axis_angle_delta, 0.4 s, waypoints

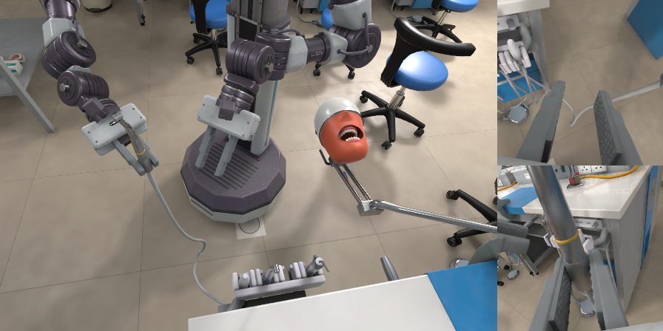R 521 174 905, 17 95 -26, 99 -17 0, 20. L 453 262 899, 73 11 -67, 14 -99 0, 33. Camera 671 483 1364, -49 -29 -82, -58 82 5

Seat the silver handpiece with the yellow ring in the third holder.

right position: 0.0 -0.1 0.0; gripper: 0.0
left position: 3.0 -9.7 5.2; rotation: -0.01 0.00 -1.00 14.4; gripper: 3.3
